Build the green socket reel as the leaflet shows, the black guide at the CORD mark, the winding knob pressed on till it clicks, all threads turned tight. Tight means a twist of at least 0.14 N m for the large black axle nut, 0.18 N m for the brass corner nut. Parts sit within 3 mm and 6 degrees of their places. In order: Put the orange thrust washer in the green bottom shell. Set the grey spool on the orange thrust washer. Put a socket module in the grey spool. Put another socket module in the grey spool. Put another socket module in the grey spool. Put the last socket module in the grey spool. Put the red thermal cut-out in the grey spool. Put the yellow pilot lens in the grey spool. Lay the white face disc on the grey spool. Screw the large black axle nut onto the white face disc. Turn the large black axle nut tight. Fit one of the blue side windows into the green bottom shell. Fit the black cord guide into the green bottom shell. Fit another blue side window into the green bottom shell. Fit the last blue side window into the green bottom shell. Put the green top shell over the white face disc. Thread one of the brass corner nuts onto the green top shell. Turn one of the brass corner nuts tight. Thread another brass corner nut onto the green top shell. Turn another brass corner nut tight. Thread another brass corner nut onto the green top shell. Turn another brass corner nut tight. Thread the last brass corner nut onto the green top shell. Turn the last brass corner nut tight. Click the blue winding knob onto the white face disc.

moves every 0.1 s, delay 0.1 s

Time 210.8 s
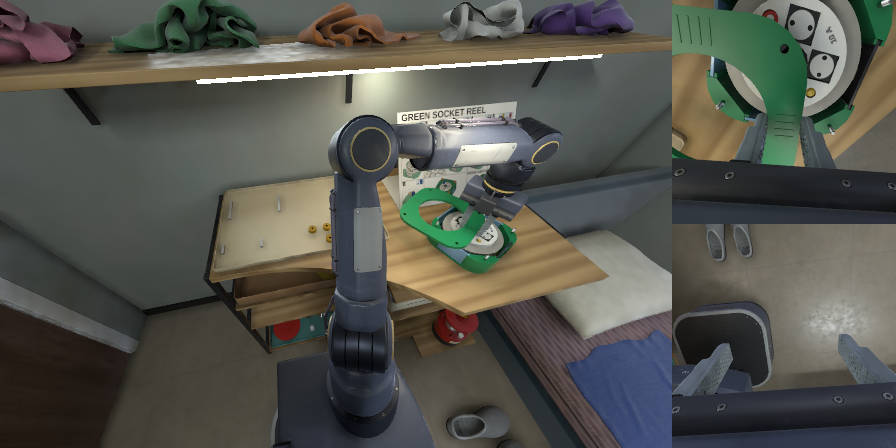C547 R605620161500600500520500402110e531537152 L592608342500600500570500429033e514548333 E578547

L550499488500510499500
L541501490500508500500e542523514
L525506493501505500500e527516509
L509510497
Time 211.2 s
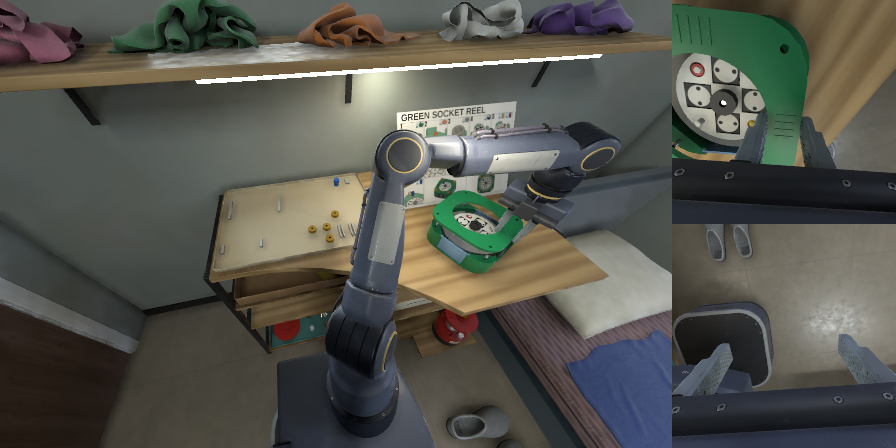C547 R605620161500600500520500402110e531537152 L609609338499600499562500421033e531558341 E578547

L500507500
hold
hold
hold
hold
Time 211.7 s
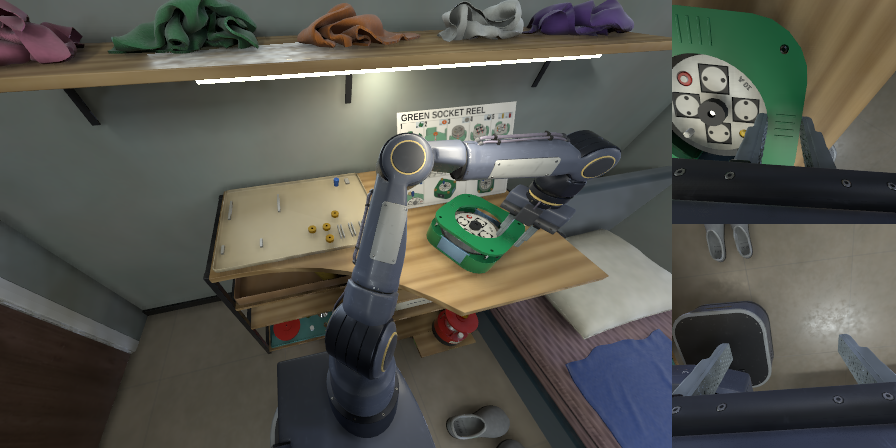C547 R605620161500600500520500402110e531537152 L610611339500600500561500421033e532558341 E578547

L498499499
L497499499
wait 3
L499501500
L500504500
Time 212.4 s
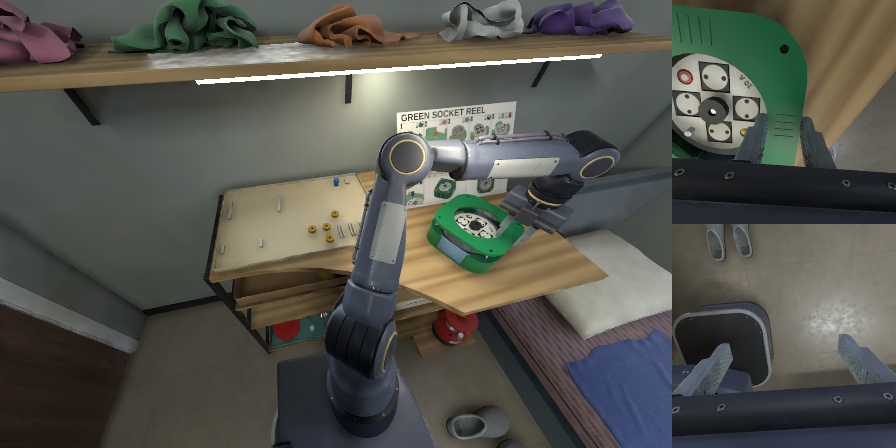C547 R605620161500600500520500402110e531537152 L609611338500600500561500421033e531558341 E578547

L500507500
L499507499
L498507499
L499506500
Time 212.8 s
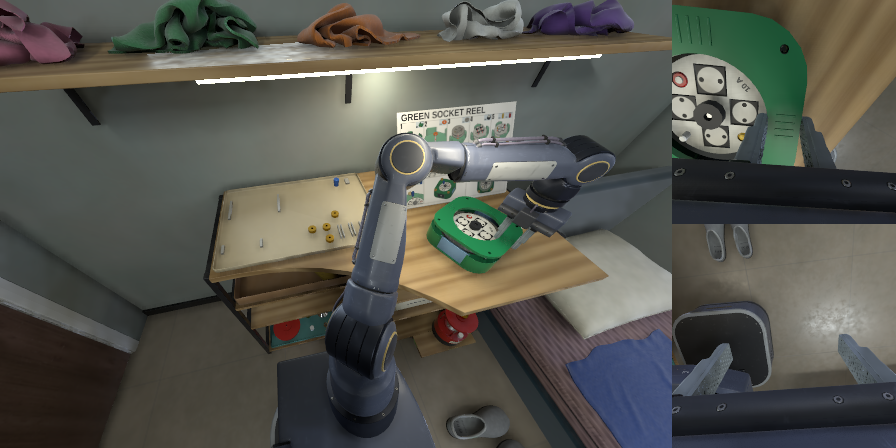C547 R605620161500600500520500402110e531537152 L609614338500600500561500421033e531558342 E578547

L499506500
L499506500
L499504500
hold
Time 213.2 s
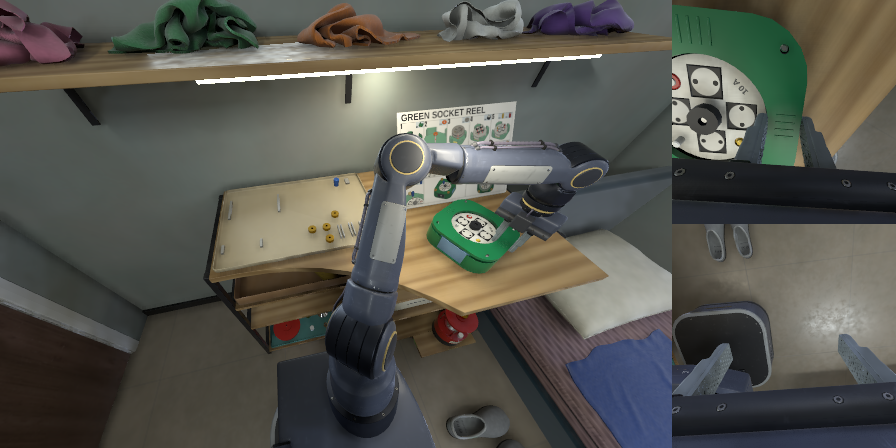C547 R605620161500600500520500402110e531537152 L609617338500600500561500421033e531559342 E578547

hold
hold
L499499500500500499510
hold
hold
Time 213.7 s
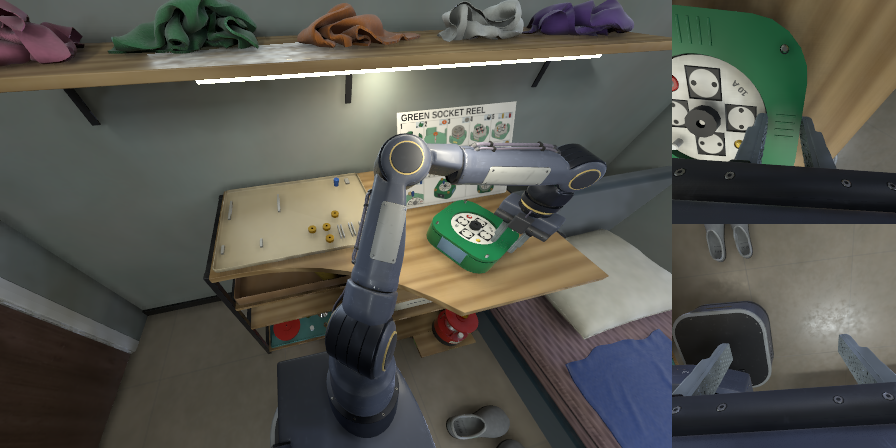C547 R605620161500600500520500402110e531537152 L609617339501600500561499421033e530559342 E578547

hold
hold
L499499499
hold
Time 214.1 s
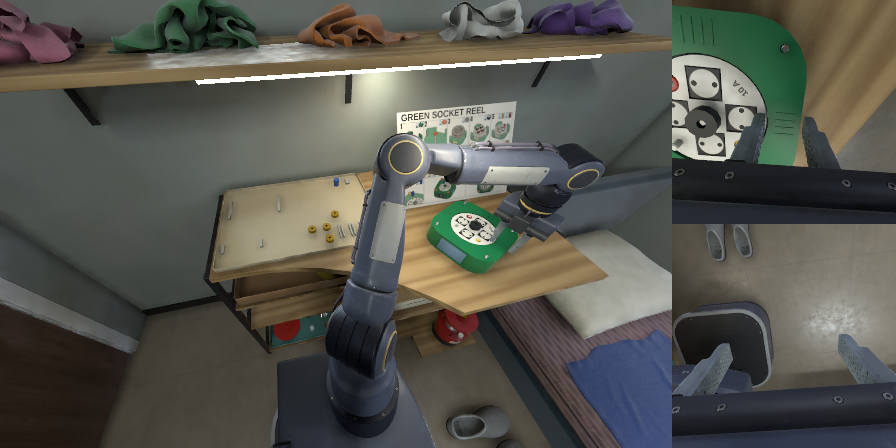C547 R605620161500600500520500402110e531537152 L609617338501600500561499421043e530559342 E578547

hold
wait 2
L499497500
L497493501500500500495
L487486504500497500500
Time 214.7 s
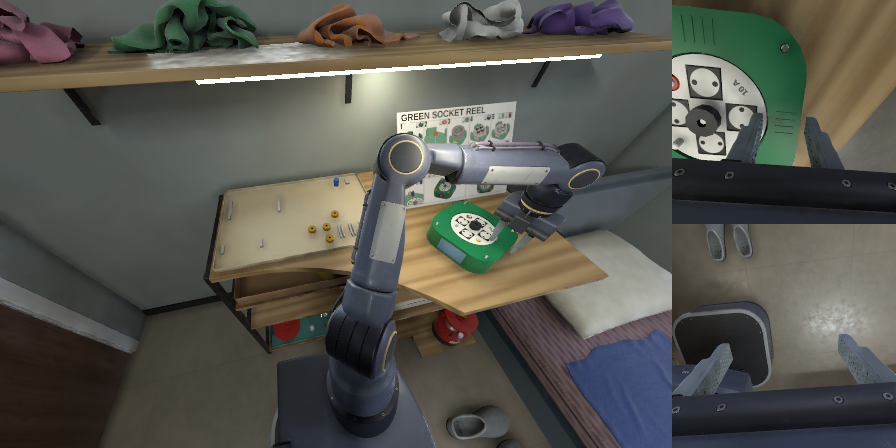C547 R605620161500600500520500402110e531537152 L609616339500600500561500421043e530558342 E578547

L474481509500493500500
L460485514500489500500e463481487
L451494518500487500500
L447500520500486501500
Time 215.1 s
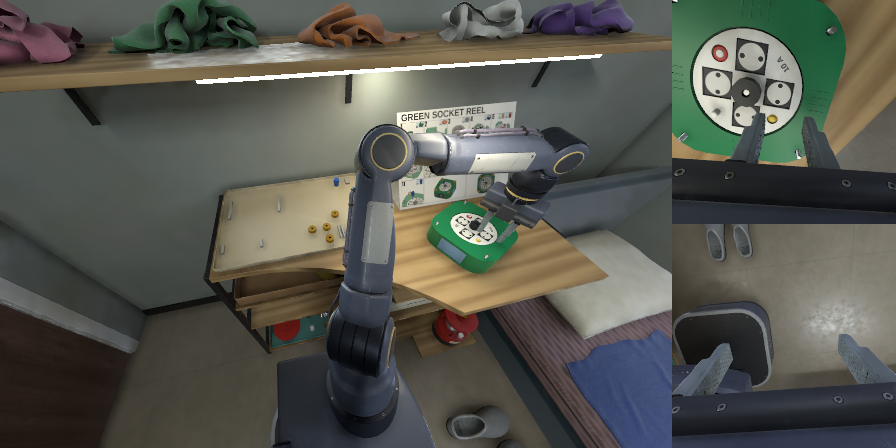C547 R605619161500600500520500402110e531537152 L594611344501600500572499430038e516550336 E578547

L448499519500486501500
L447499519500485500500
L447500518500485500500
L446500519500485501500
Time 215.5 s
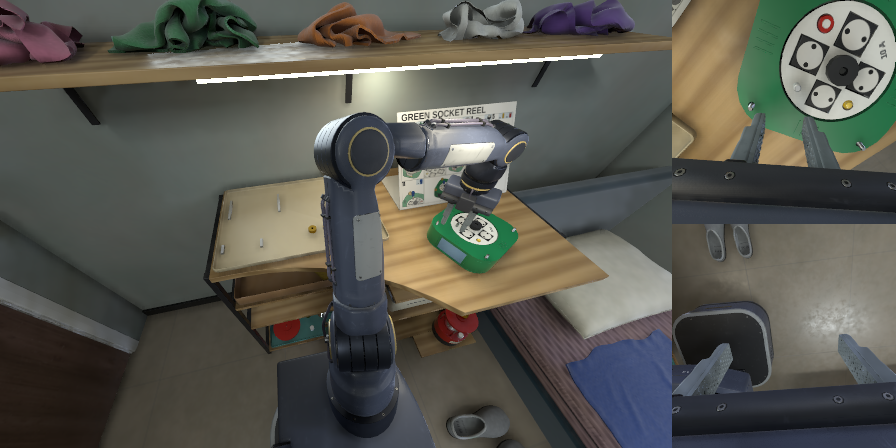C547 R605619161500600500520500402110e531537153 L573611352501600500585499447038e506537314 E578547

L447499520500486501500
L447499520500486500500
L447500520500485500500e513494474
L447500519500485500500e511497485
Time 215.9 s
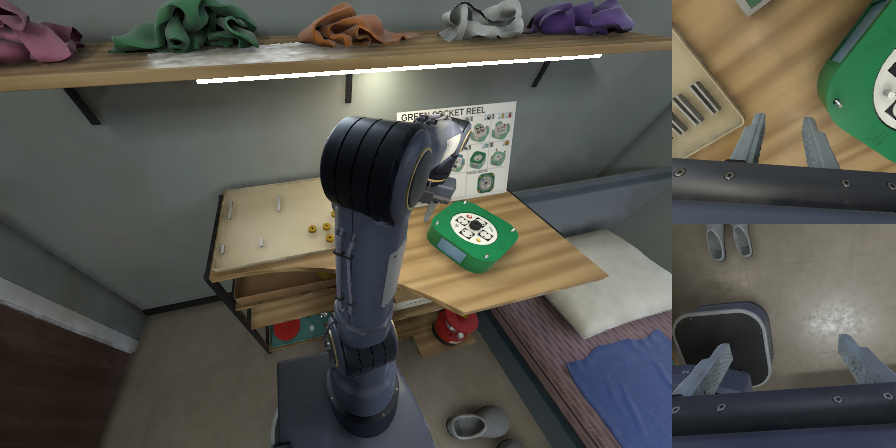C547 R605619161500600500520500402110e531537153 L554611359501600500593499463038e510532298 E578547

L447500519500486501500e508499493
L446500519500486501500e505500500
L447500520500485500500e503501505
L446500520500485500500e500502510
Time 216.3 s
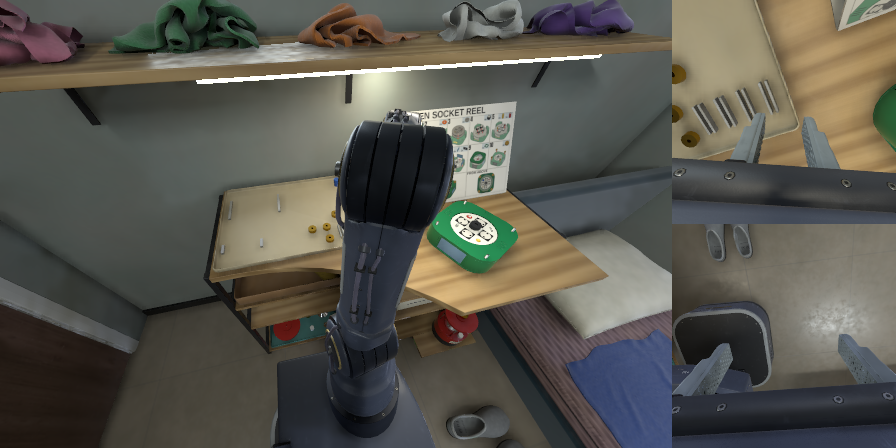C547 R605620161500600500520500402110e531537153 L530611368501600500599499486038e514532295 E578547

L447500520500485501500e498503514
L448500519500486501500
L449502519500486500500
L457510516500488500500
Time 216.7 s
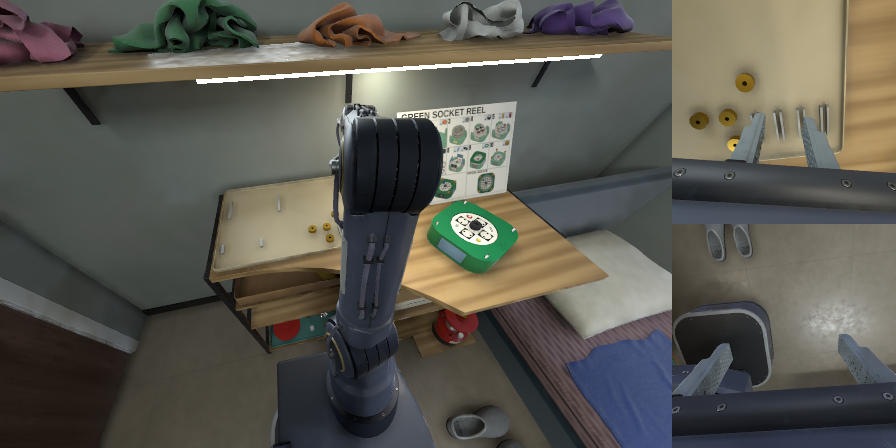C547 R605619161500600500520500402110e531537153 L508611377501600500600499507038e512533301 E578547

L469519511500492501500
L484525505500496501500
L495524501
L500515500
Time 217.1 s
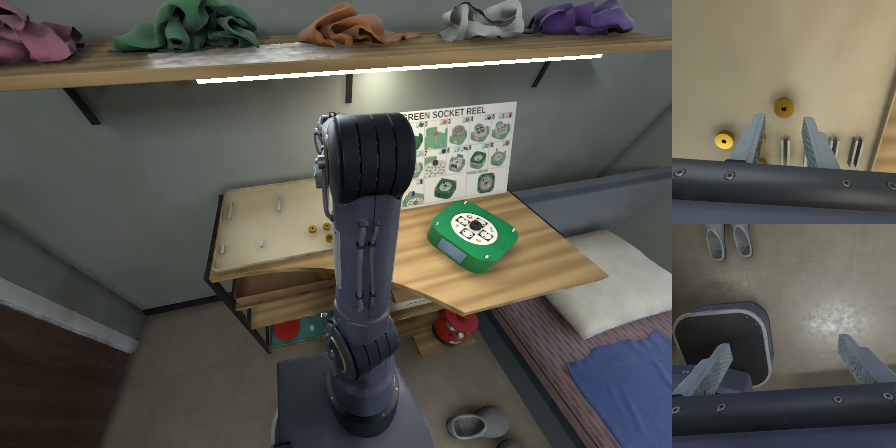C547 R605619161500600500520500402110e531537152 L500621380500600499599500514038e509535307 E578547

hold
L500500500
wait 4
L500500500
hold
hold
hold
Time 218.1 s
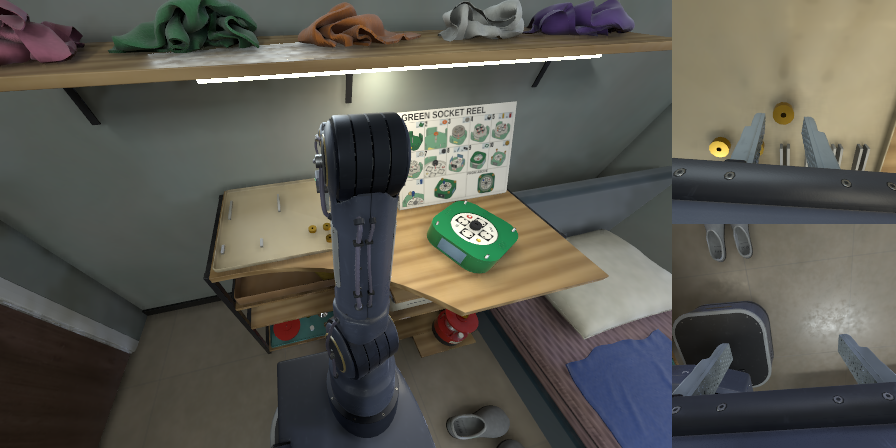C547 R605619161500600500520500402110e531537153 L500622380500600500599500514038e508535308 E578547

L500508499
L500516499501499500500
L499519499
L499516500
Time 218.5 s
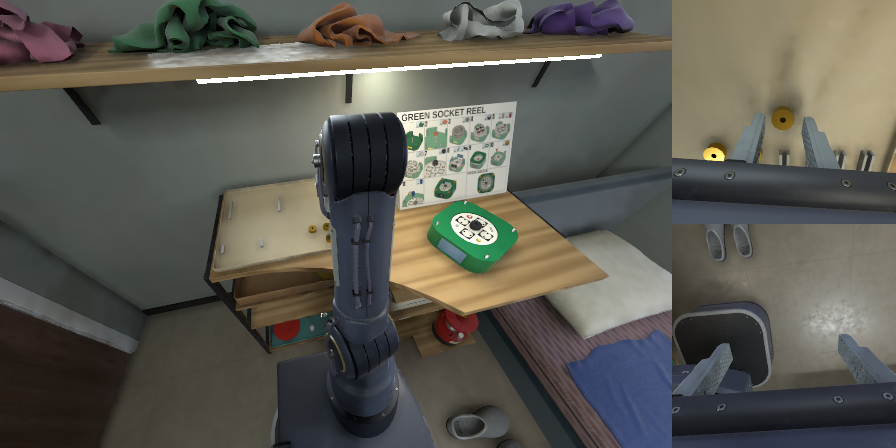C547 R605619161500600500520500402110e531537153 L500628380500600500599500515038e507535309 E578547

L500510500
L500503500
hold
L500499499500500500462
hold
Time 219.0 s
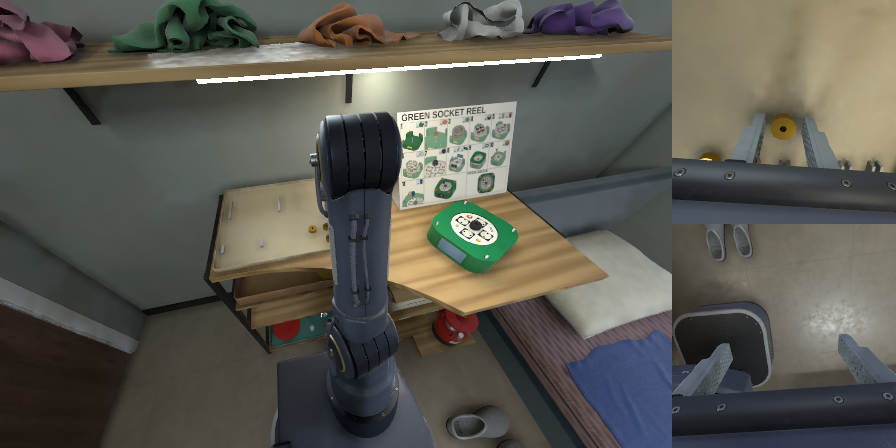C547 R605619161500600500520500402110e531537153 L500630380500600500599500515038e507536310 E578547

L500500499
hold
L499500500
hold
hold
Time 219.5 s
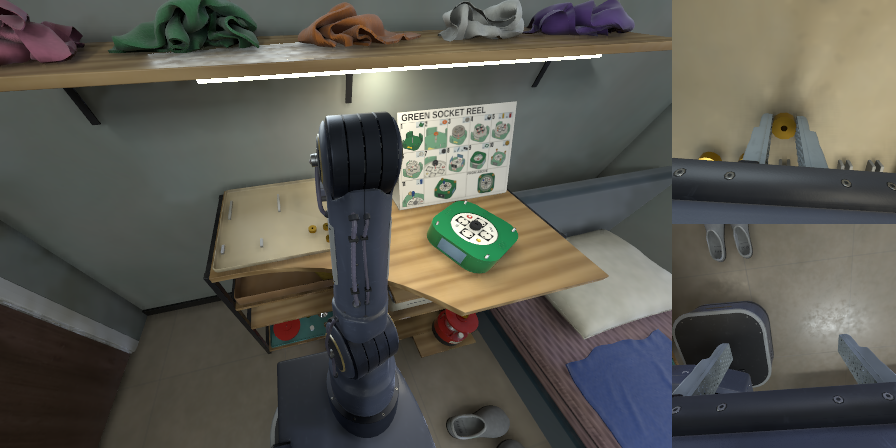C547 R605619161500600500520500402110e531537153 L500630380500600500599500515023e507536310 E578547

hold
L500492500
L501483499
L510474499500499500500
L521470500500498500500
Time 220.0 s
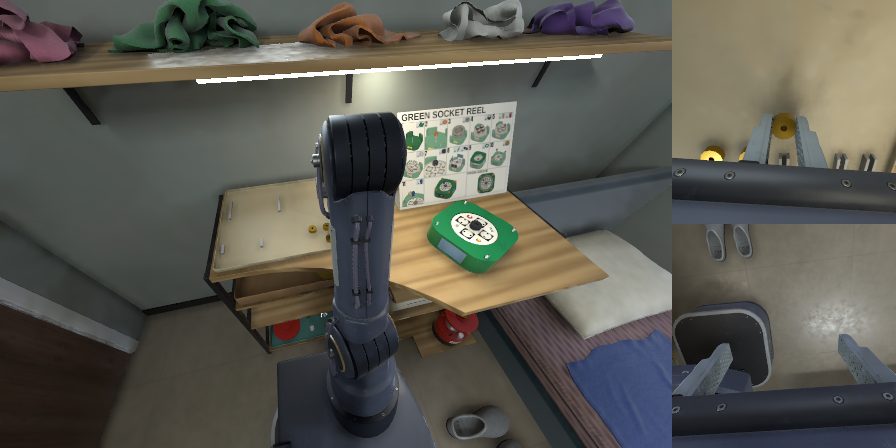C547 R605619161500600500520500402110e531537152 L501624380500600500599500516023e508535308 E578547

L536476500500497500500
L546484500500496500500
L551489500500495499500
L553490500500495499500
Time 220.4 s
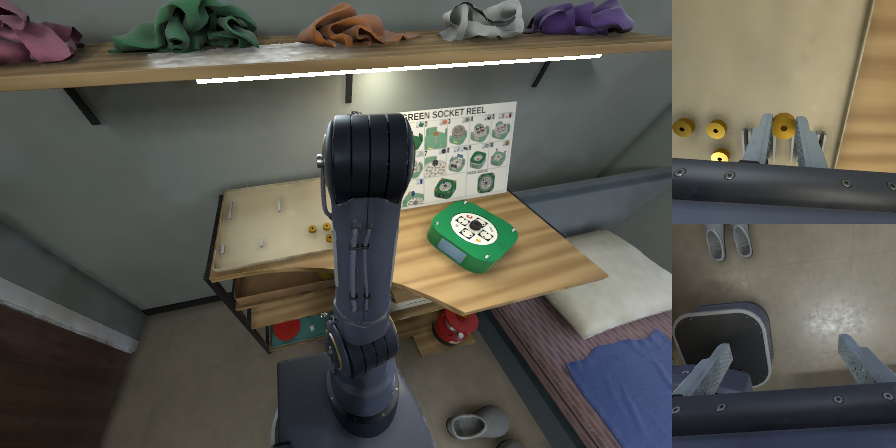C547 R605619161500600500520500402110e531537153 L519617380500600501598500521023e509534306 E578547

L552490500499495500500
L552489500500495500500
L551490500500495499500
L551490500500495499500
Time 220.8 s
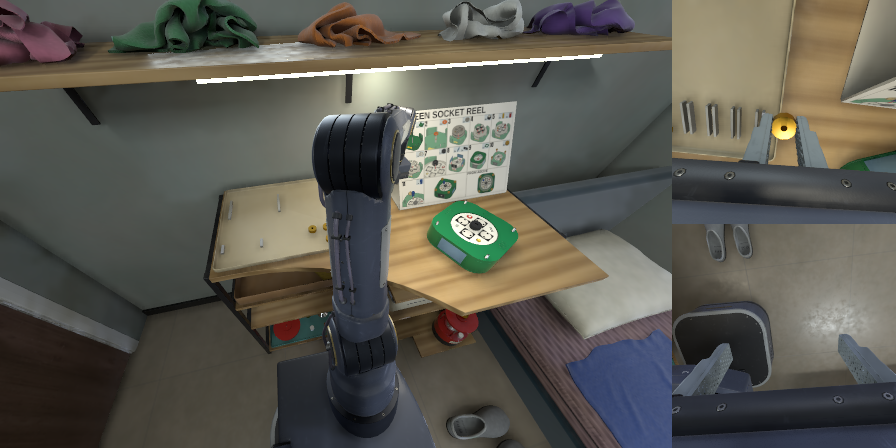C547 R605619161500600500520500402110e531537153 L541613380500600500596500528023e506536312 E578547

L552490500500495499500
L553490500500495500500
L552490500500495500500
L552490500500495499500e512522537
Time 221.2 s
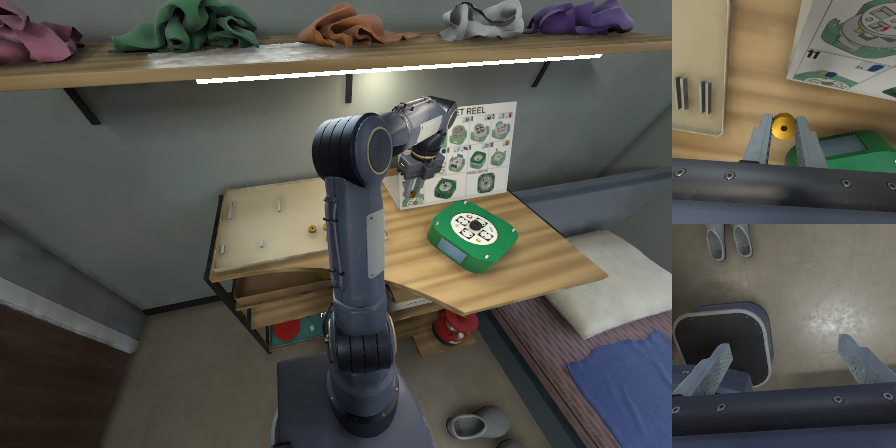C547 R605619161500600500520500402110e531537152 L562609380500600500594501535023e507543325 E578547

L552489500500495499500
L551489500500495500500
L552490500501495500500
L550490500501495499500
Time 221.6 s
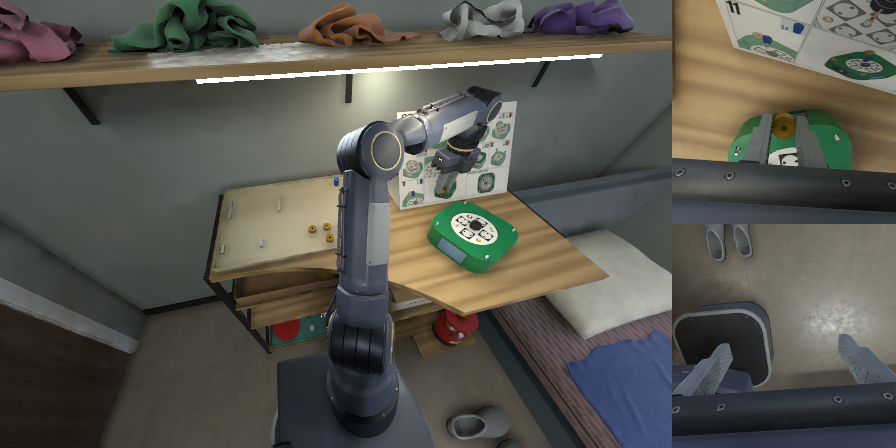C547 R605619161500600500520500402110e531537152 L584604380500600500591500542023e519553338 E578547

L545491499500496499500
L538493499500496500500
L522501500
L508508500
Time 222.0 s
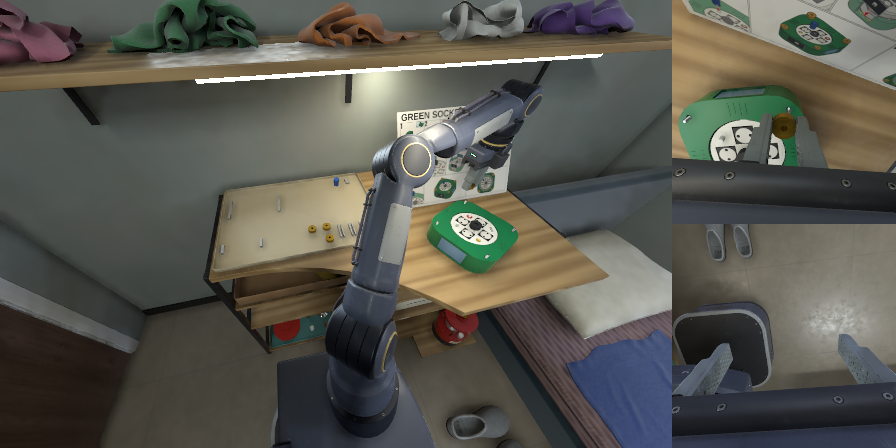C547 R605619161500600500520500402110e531537152 L600602380500600500589501546023e534560342 E578547

L499508500
hold
hold
hold
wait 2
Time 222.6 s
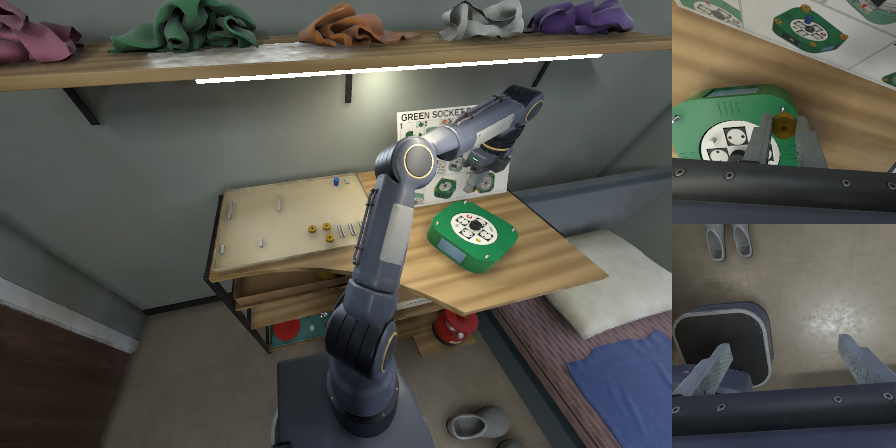C547 R605619161500600500520500402110e531537152 L600605380500600500589500546023e533560342 E578547

L499498499
hold
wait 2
L500508497e495501503
L501517495e494502504
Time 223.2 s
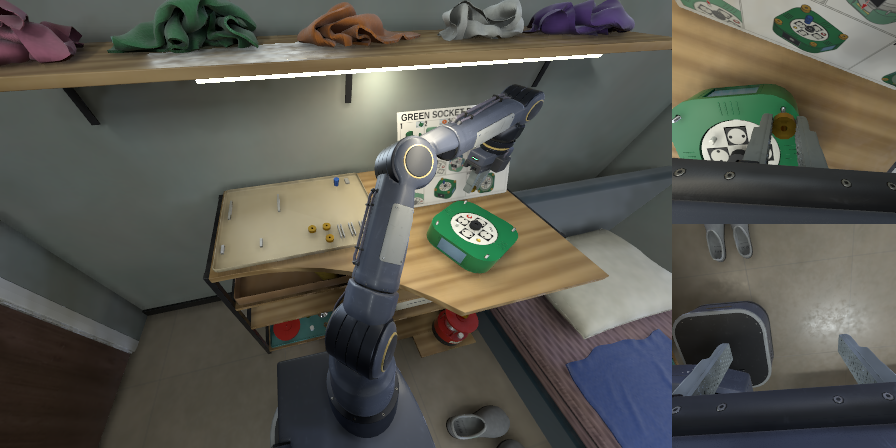C547 R605619161500600500520500402110e531537152 L600606380500600500589500546023e532560343 E578547

L501519496e495503504
L500516498500500499500
L499511499
L499508499
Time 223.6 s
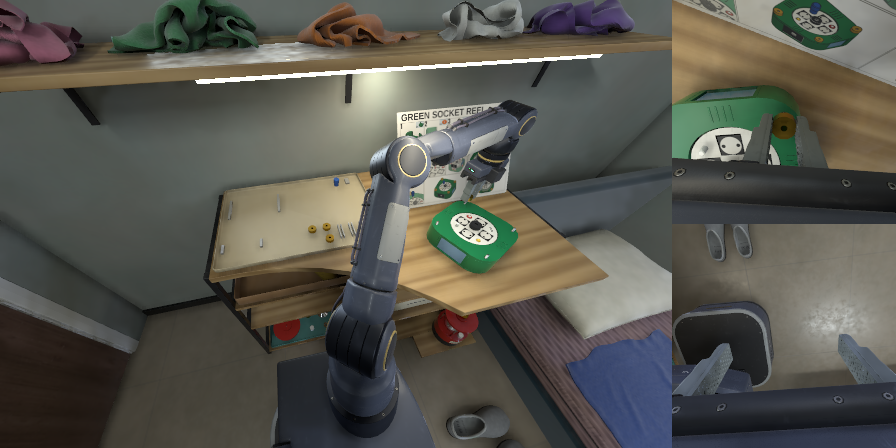C547 R605619161500600500520500402110e531537152 L600613379500600500589500546023e530561344 E578547

L499507499
L500506500
L499504500
hold
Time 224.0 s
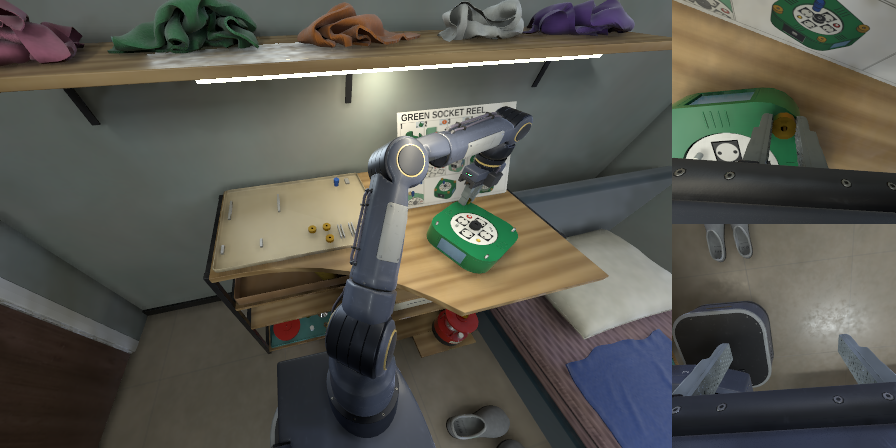C547 R605619161500600500520500402110e531537153 L600615379501600500589499546023e530561344 E578547

hold
L499502499500523500500
L499502499501546500500
L499502500501557500500e497508508
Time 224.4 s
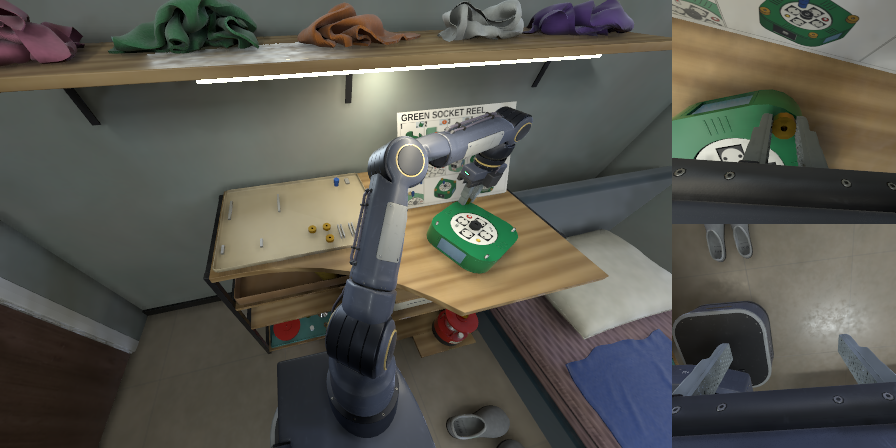C547 R605620161500600500520500402110e531537153 L600615379501600500598499518023e530561345 E578547

L499502500500560500500
L499502500500560500500
L499502500501559500500
L499502500501558501500e499508507
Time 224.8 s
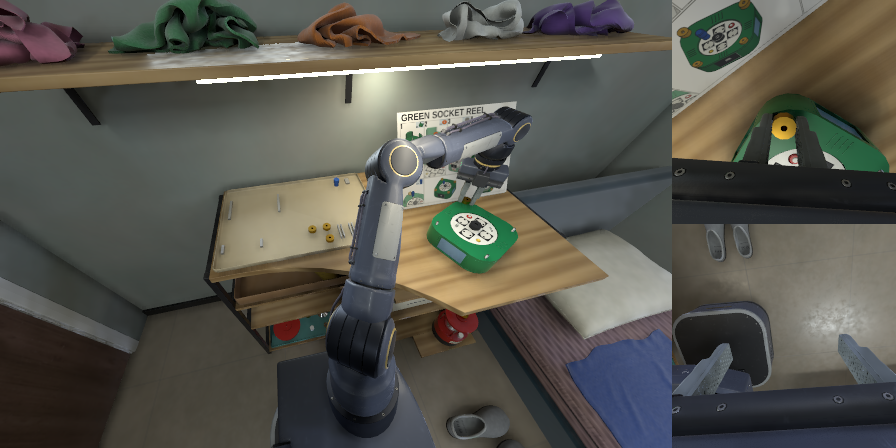C547 R605620161500600500520500402110e531537153 L600615379501600500579499439023e529564347 E578547

L499502499501559501500
L499502499500560500500
L500502499500559500500e500509506
L499502499501558500500
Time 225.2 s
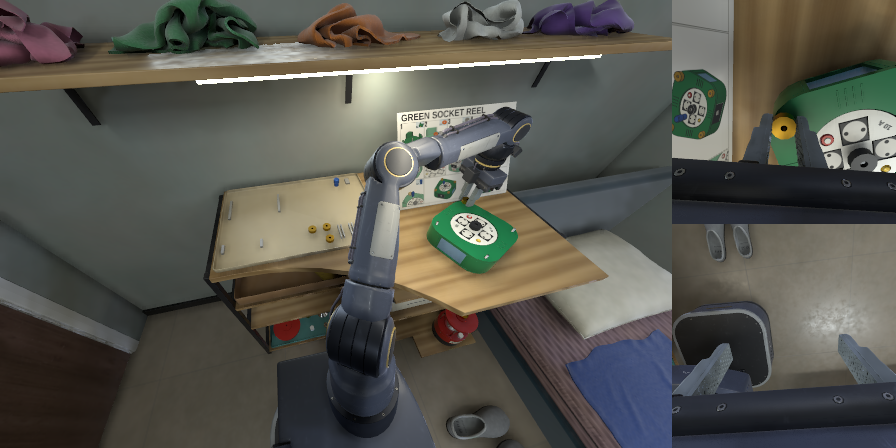C547 R605620161500600500520500402110e531537153 L600615379501600500507500400023e528567350 E578547

L499502499501558500500
L499502499501559501500e500509507
L500502499500560501500
L500502499500560500500
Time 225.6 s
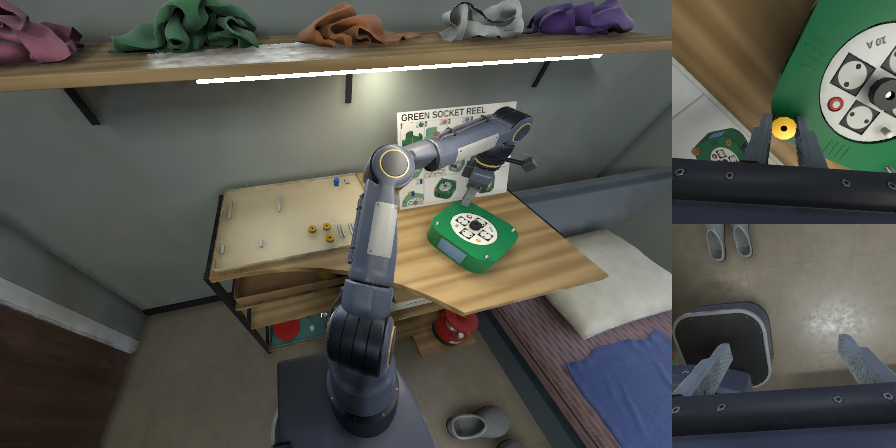C547 R605620161500600500520500402110e531537152 L600615379500600500432500427023e528570352 E578547

L499502499500560500500
L499502499500558500500e499510506
L499502499500559500500
L499502499501558500500
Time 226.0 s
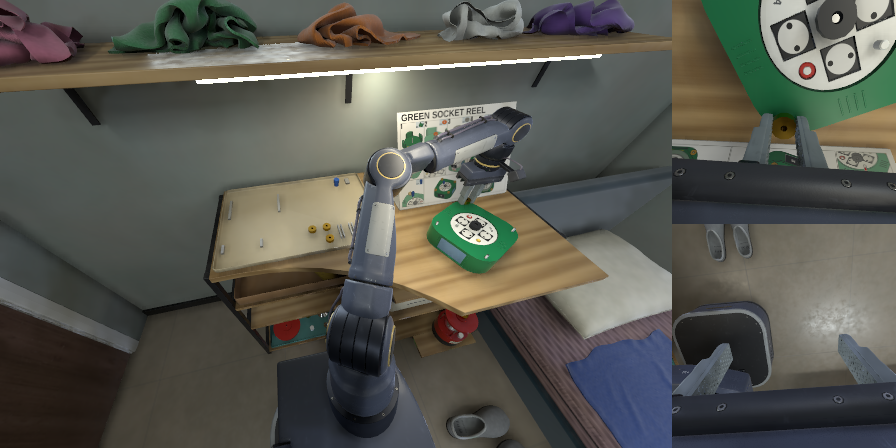C547 R605620161500600500520500402110e531537152 L600615379500600500400500501023e528573354 E578547

L499502499501560500500e500508505
L499502499500558500500
L499502499500555500500
L499502499500536500500
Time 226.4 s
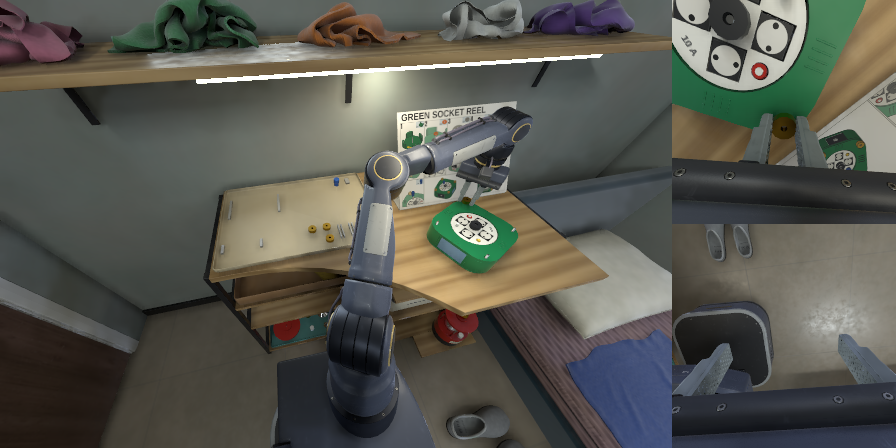C547 R605619161500600500520500402110e531537152 L600615379501600500432500573023e528575355 E578547

L499502499500515500500
hold
hold
L499502499500500500515
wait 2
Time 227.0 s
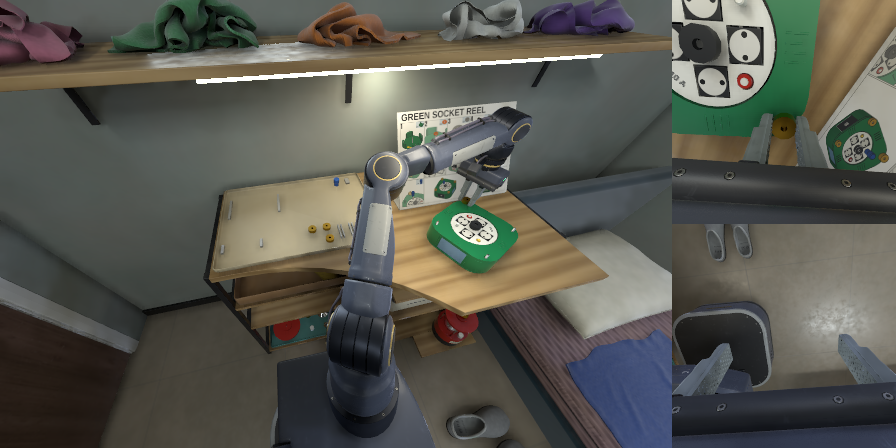C547 R605619161500600500520500402110e531537152 L601615379501600500442500582023e528576355 E578547

hold
hold
hold
L499498500500497500500
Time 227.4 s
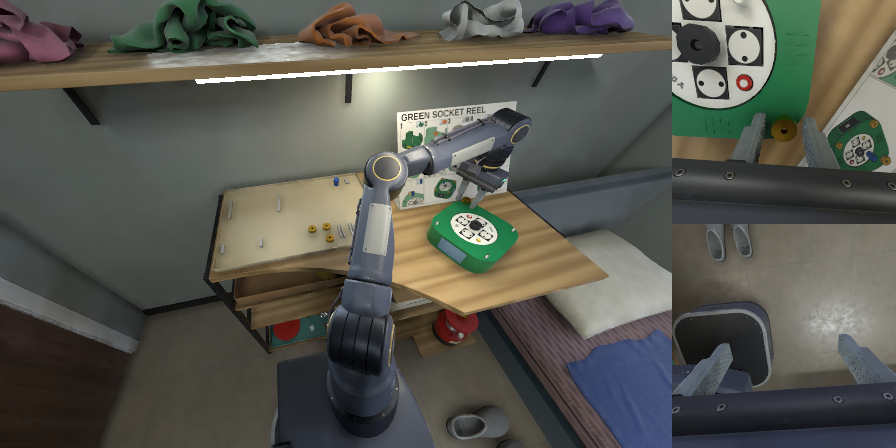C547 R605619161500600500520500402110e531537152 L600616379501600500442500582038e528576355 E578547

L500498500500479500500e502501500
L500498499500459500500
L499498499500448500500
L499498499500445500500e500493497
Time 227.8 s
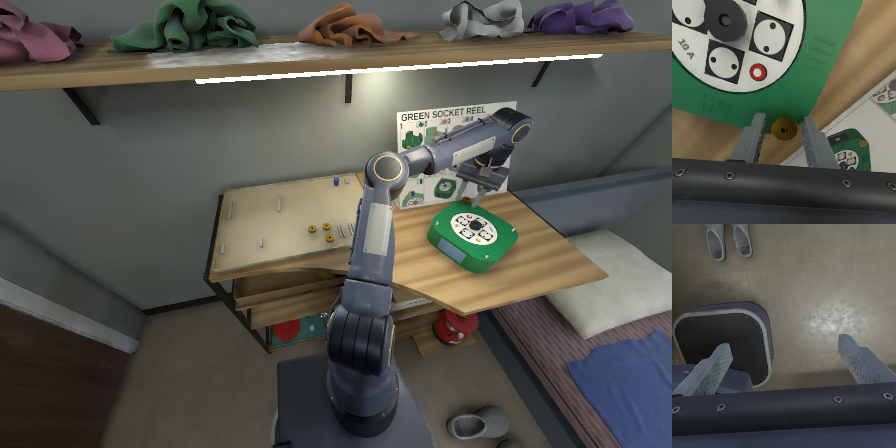C547 R605619161500600500520500402110e531537152 L600616379500600500411500545038e528574354 E578547

L499498499500445500500
L499498499500445500500
L499498499500444500500e501494496
L500498500500445499500
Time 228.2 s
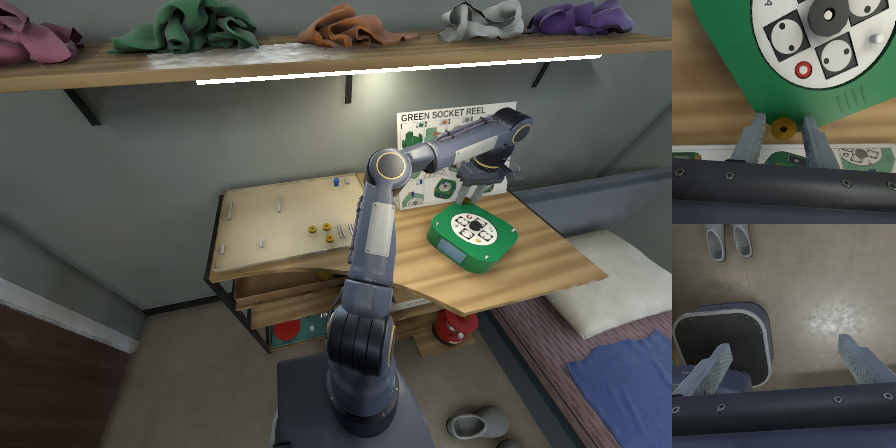C547 R605620161500600500520500402110e531537152 L600616379500600500405500468038e528572353 E578547

L499498500499446499500
L499498499499446500500e501494495
L499498499500445500500
L500499499500445500500e501495496
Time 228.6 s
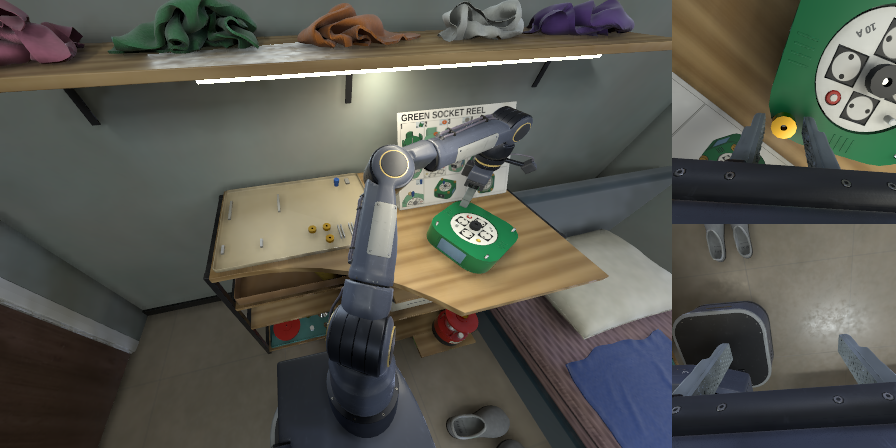C547 R605619161500600500520500402110e531537152 L600615379500600500455500411038e528569351 E578547

L499499499500445500500
L499500500500445500500
L499499500500445500500e501494495
L499498499500445499500
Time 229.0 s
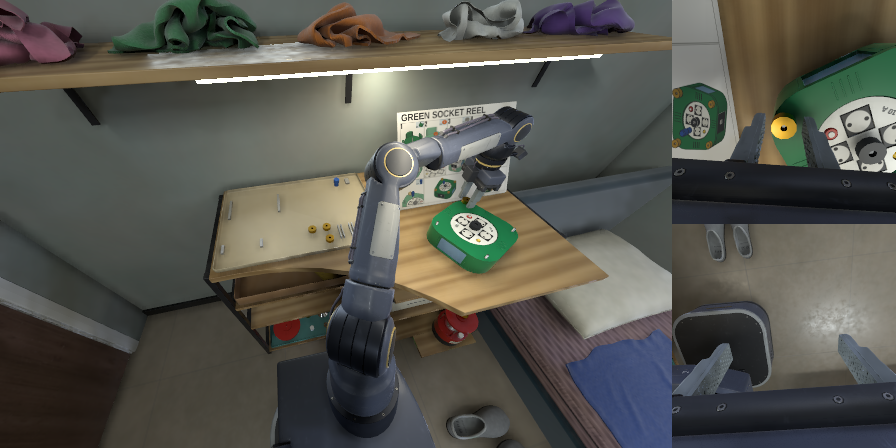C547 R605620161500600500520500402110e531537152 L600615379500600500532500405038e529566349 E578547

L499499499499445499500
L499499499500445500500e502496496
L500499500500446500500
L500499499500446500500
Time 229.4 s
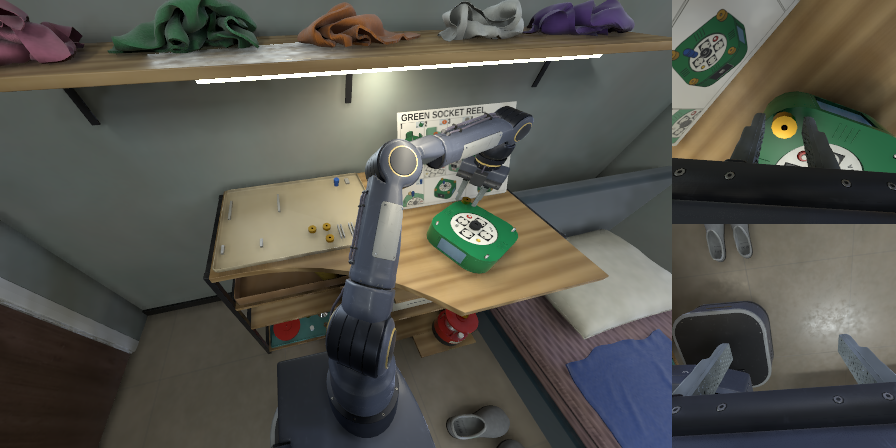C547 R605619161500600500520500402110e531537152 L600615379500600500589500455038e529564347 E578547

L499499499500445499500
L499499500500445499500e501495496
L499499500500446499500
L499499499499446500500
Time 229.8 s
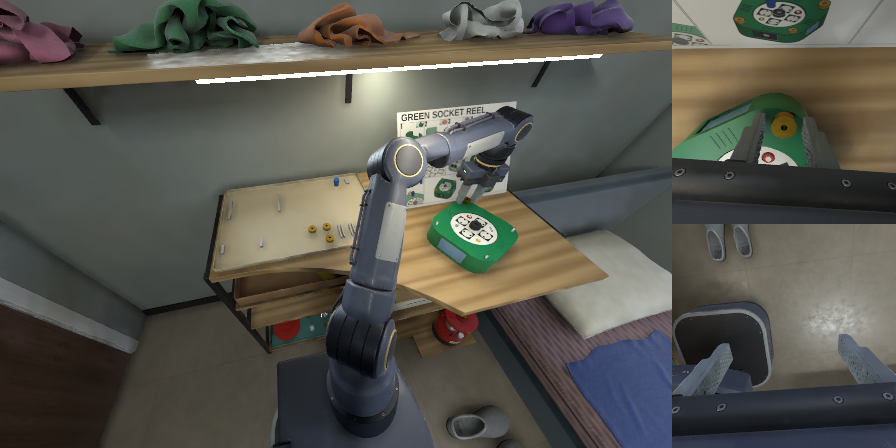C547 R605619161500600500520500402110e531537152 L600615379500600500595499532038e530561345 E578547

L499499499499446500500
L500499500500445500500e502497496
L499499500500446500500
L499499499500449499500
